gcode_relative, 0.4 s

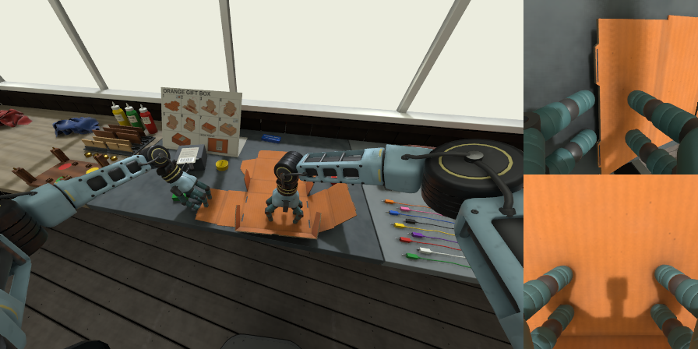R 489 -30 17, 0 0 -100, 0 -100 0, 64, tips 19 -38 131, 19 43 131, -19 43 131, -19 -40 131. L 512 266 25, -1 -47 -88, -1 -88 47, 25, tips 19 21 131, 19 -21 131, -19 -20 131, -19 21 131. Base. Head 6 43. Camera 132 9 537, 73 7 -68, 10 -99 0

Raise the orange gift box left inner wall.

T1 G91 G1 X0.0 Y0.0 Z0.0 A0.0 B0.0 C0.0 S63.2
T2 G91 G1 X0.1 Y-15.3 Z12.3 A-4.2 B0.2 C-0.1 S25.3
M100 (base) 0.0 0.3 0.0
